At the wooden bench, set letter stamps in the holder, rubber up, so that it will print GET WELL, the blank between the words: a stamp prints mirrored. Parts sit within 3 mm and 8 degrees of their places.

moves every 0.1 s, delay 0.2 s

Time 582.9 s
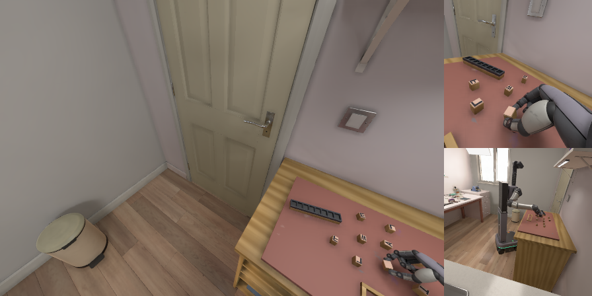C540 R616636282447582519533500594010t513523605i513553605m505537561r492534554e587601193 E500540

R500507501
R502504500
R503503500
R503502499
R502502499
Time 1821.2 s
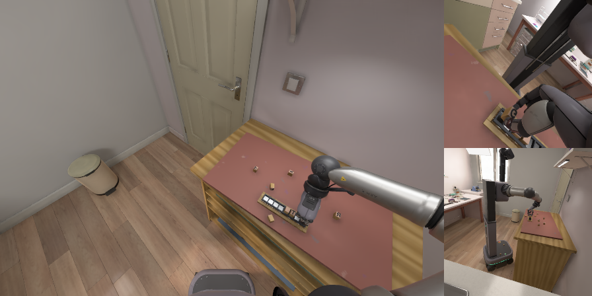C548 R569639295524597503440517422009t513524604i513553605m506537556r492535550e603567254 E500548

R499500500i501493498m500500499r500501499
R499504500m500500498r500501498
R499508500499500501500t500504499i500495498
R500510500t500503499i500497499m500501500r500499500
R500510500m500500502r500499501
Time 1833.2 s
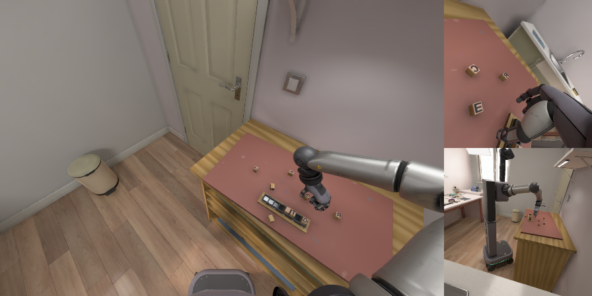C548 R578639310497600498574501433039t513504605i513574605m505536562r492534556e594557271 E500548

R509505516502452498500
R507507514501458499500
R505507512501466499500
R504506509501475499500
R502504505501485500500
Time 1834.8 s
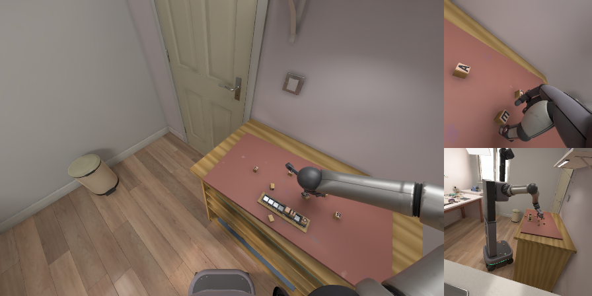C548 R584646320500600500596500527025t513512605i513563605m505536562r492534556e598559264 E500548

Rt500500499
Rt500504499i500493499m500500499r500500499
Ri499497500m500500501r500501500
Ri500498500m500501500r500500499
Rt500507499i501496499m500500498r500500498
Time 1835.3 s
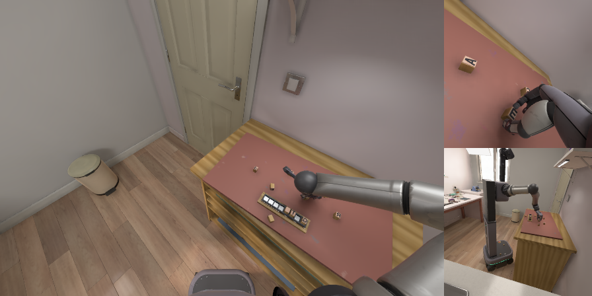C548 R583650321500600500596500528013t513520604i513555605m505536562r492534555e597560266 E500548

hold
Rt500507499i500494498m500500497r500500498
Rm500500497r500500498
R499496500r500500498
R499491500i501494499m500500497r500500498
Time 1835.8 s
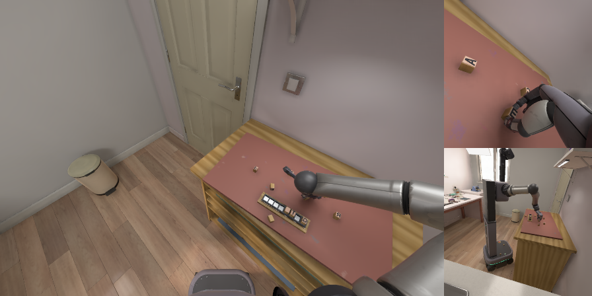C548 R583650321500600500596500528008t513524604i513553605m505536560r492534553e597560266 E500548

R499484499500502500500r500500498
R498477498499505500500e504497490
R496473495499512501500t501505499i501495499m500501498r500501498
R494472493498521501500t500504499i500497499m500501499
R492477490497530502500t500503499i500498499m500500501r500501500
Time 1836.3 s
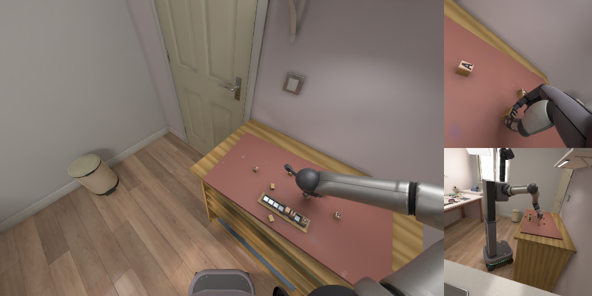C548 R583646320500600500597500526008t513524604i513553605m505537556r492534550e598559264 E500548

R490484488497538502500t500502499i500499499r500500501
R488491486497545503500t500501500m500499503r500500502
R487495484497550504500t501504499i501495499
R486497482498554505500t501506499i501494499m500501500
R486499481499557506500i501494499m500501498r500500499
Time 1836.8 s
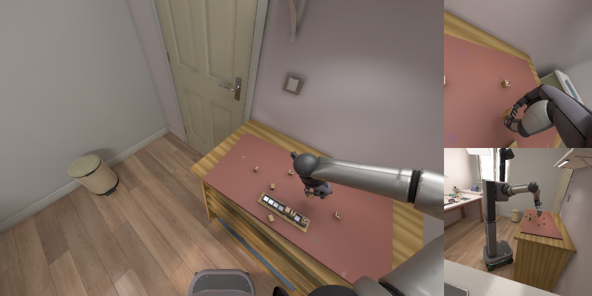C548 R580638316496600498598503482009t513524604i513554605m505537557r492535550e596556267 E500548

R485500479499559506500m500500498r500501498
R485499479500561506500t500506499i500493498m500500498
R485499479501560506500
R485499479502559506500t500505499i500495499
R485500480503557505500t501504499i501496499
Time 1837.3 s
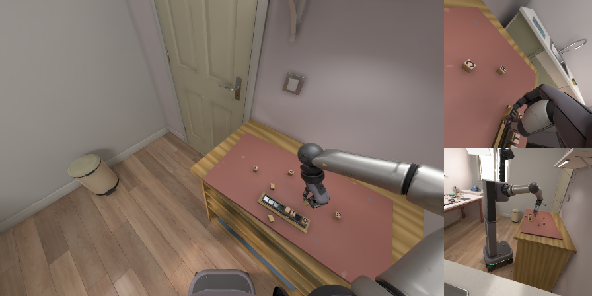C548 R574637308488599504552510415008t513524604i513553605m505537556r492536549e596558268 E500548

R485501481503553504500t500503499i500497499m500500501r500499501
R486502483503548503500t500502499i500498499m500500502r500499502
R487504485503542502500i500499500m500499503
R489504488503535501500t500504499i500497499r500499502
R492504490502526501500t501506499i501494499m500500501r500500501
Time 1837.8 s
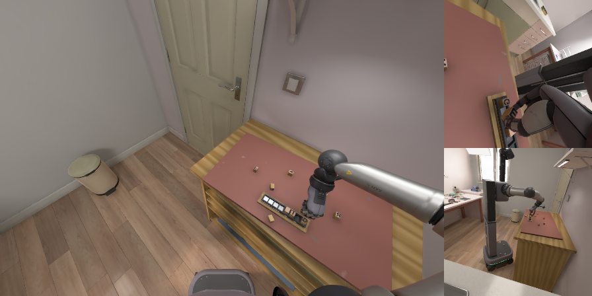C548 R569638301490598518474515405009t513524604i513553605m505537556r492535550e603568253 E500548

R494502494501517501500i501492498m500501499r500500499
R497501497501509500500t500506499m500501498
Ri501494499r500500498
R499500500t500505499i501495499r500501498
R499500500500500500500t500504499i500497499r500501499
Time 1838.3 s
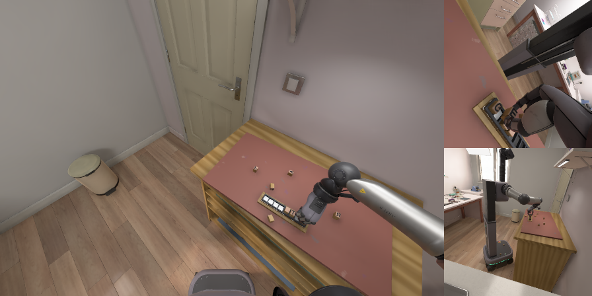C548 R566639298496597524441517421008t513524604i513553605m505537556r492535550e605580241 E500548

Rt500503499i500497499m500500501r500500501
Rt500502499i500498499m500499502r500499502
R499499500t500501500r500499503
R499500501498500499500t500502500m500500502
R499501502495500496500t501506499i501494499r500500501
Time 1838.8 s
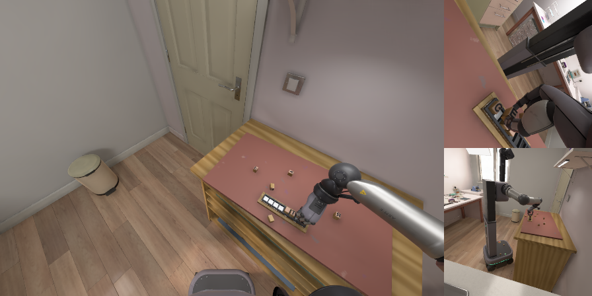C548 R566639297496597524441517422009t513524604i513554605m505537556r492535550e605581240 E500548

R499503502494501495500t501508498m500500499r500500499
R499505502495501497500t501507498i501493498m500500498r500500498
R499507501t500505499i500495499
R499509500t500503499i500496499r500501499
R499508499i500497499m500500501
